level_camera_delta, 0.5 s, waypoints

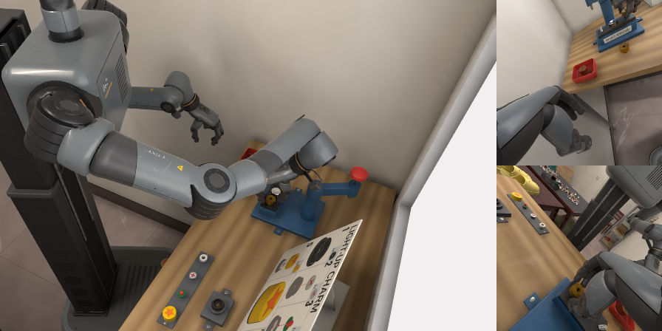R 121 852 717, 1 100 1, -99 0 14, 31, tips 17 23 123, 26 71 125, 6 71 125, -13 40 66. L -90 888 994, -10 99 -1, -99 -10 -7, 40, tips 17 -18 123, 26 -75 124, 6 -75 125, -13 -40 67. Base. Camera 932, 5 71 70, 100 -6 0

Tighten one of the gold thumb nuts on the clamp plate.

R499503500500500500487t500505500i500495499m500489499r500500499 L500500500500500500501t500500500i500500500r500500499 B500500500
